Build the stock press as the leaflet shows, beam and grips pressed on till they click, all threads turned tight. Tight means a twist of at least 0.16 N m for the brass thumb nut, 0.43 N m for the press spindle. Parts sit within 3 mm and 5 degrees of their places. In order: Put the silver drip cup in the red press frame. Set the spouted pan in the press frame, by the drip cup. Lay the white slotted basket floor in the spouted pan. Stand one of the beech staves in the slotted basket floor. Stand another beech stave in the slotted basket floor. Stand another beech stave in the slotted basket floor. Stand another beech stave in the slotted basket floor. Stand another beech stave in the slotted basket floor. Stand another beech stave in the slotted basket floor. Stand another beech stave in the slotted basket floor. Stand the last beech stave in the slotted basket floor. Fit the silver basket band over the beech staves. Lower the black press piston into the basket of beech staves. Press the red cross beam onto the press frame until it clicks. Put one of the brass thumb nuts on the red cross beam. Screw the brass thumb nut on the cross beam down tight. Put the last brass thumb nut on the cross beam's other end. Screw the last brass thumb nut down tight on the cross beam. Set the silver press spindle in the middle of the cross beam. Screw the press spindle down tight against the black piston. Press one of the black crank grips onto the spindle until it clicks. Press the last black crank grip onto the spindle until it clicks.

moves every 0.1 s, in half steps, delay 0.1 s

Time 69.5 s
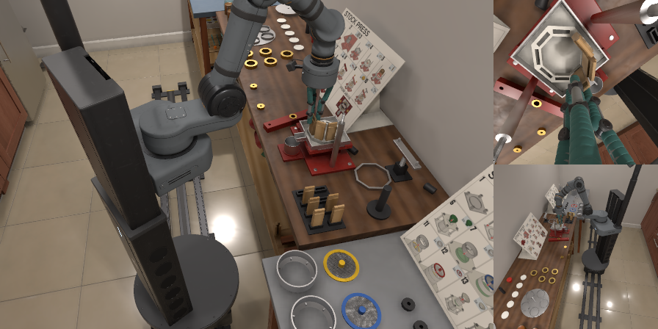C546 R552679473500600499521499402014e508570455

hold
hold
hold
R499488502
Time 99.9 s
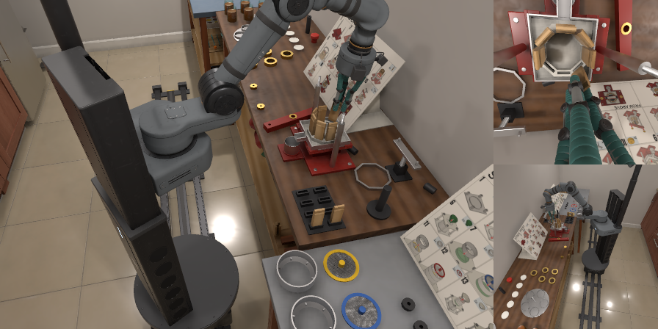C546 R573673480491600505417490554014e526580460

R499504502
hold
hold
hold
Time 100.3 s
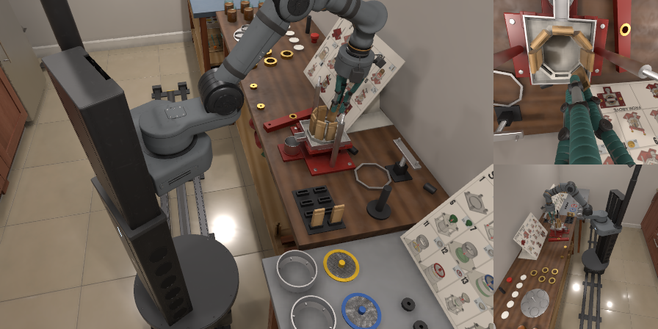C546 R572674481491599505417490554014e526581460

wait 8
R500504500
R498508499
R498508499
R500506500
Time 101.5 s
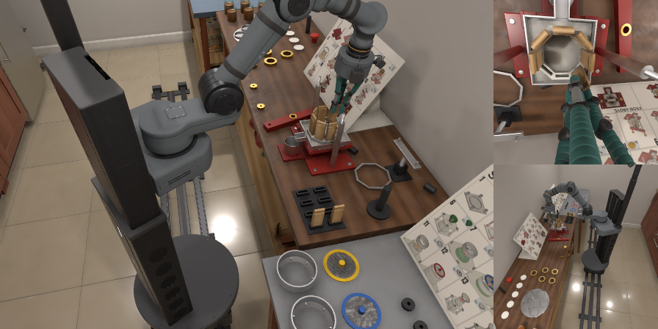C546 R572675481491599505417490554014e526581460

R500504500501500498500
hold
R500500500
R503502500
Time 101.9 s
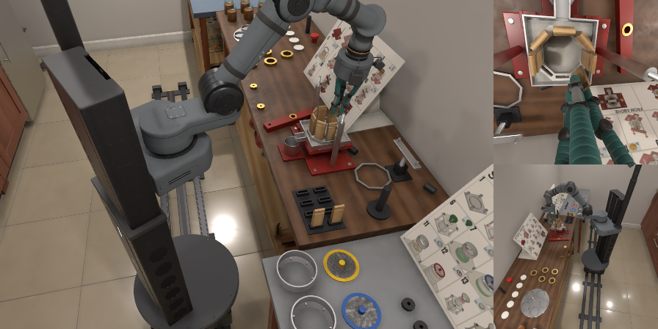C546 R572676481492599506416490554014e526581460

hold
R501502498
R501504498498500499500
R500506500498500496500
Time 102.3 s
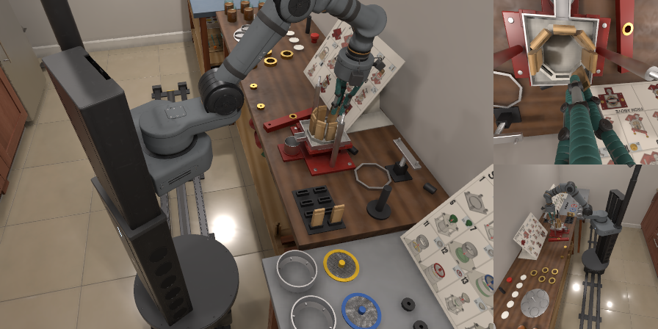C546 R573676481491599506416490554014e527581460

R499504502
hold
hold
hold
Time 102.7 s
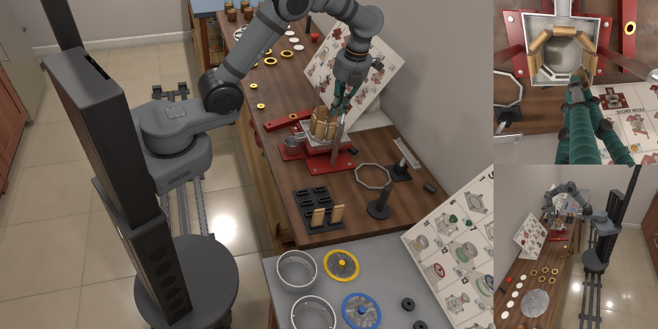C546 R572677481493600505416492554014e526580461

hold
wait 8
R496502502495500496500
R493504505494500492500
R491504505493502489500
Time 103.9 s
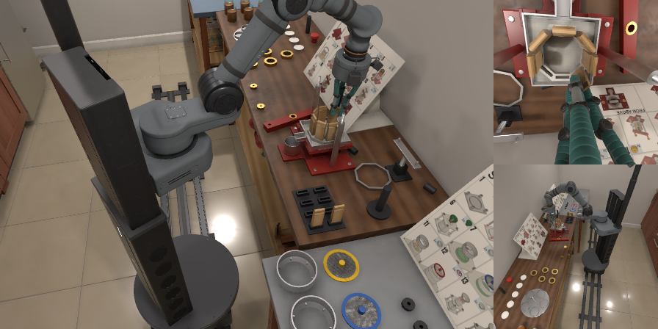C546 R572677481495600503416494554014e525580461

R492504504495502491500
R496506502
R500506500500500500510
R501504498499500502509
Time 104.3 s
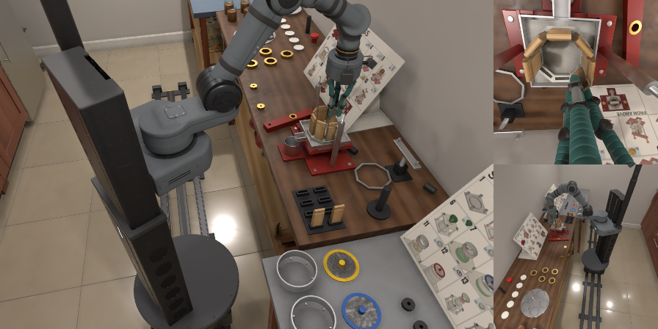C546 R571679482500600500416500555014e521578464

hold
hold
R499498502
R500486500
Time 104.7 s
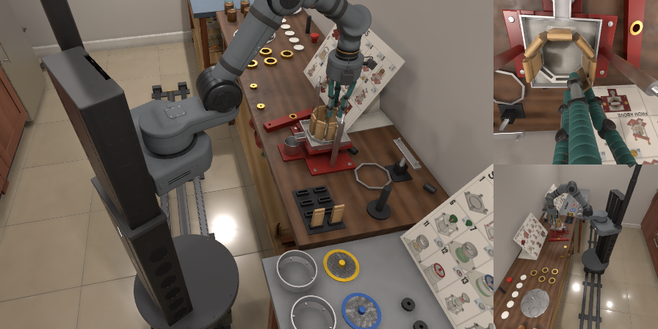C546 R571679481500600500416500555023e522578464

R500472500
R503460497
R506456489500496500500
R519466464500490500500
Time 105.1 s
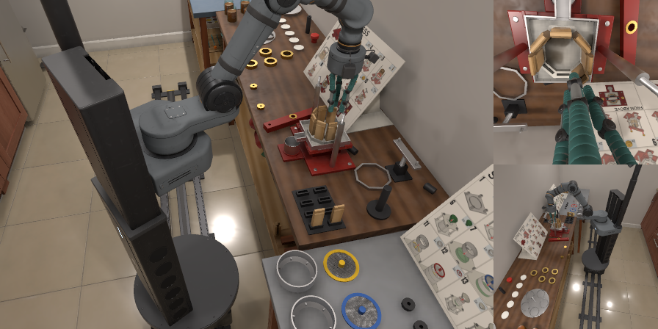C546 R571672481500600500416500555023e520577463

R534480437502484501503
R545496415502480501500
R547508403500478500500
R536514397500474500500
